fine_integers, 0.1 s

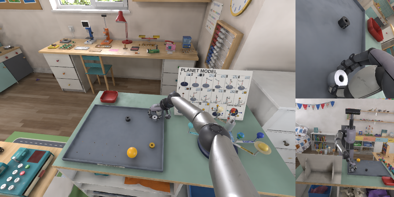R 654 -128 824, -1 0 -100, 53 85 0, 26, tips 13 19 105, 20 57 106, 6 58 105, -9 34 55. Base. Head -8 41. Camera 135 -13 1438, 75 -10 -66, -14 -99 0
65361,-12753,82414,-8695,-30127,-13,2592,1282,1907,10475,1996,5694,10586,551,5825,10521,-862,3367,5539,0,0,0,-1390,7137

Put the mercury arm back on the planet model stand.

65368,-12736,82388,-8695,-30126,-8,912,1432,3508,10021,1895,4952,10328,500,5004,10265,-862,3367,5339,1,0,1,-1391,7137
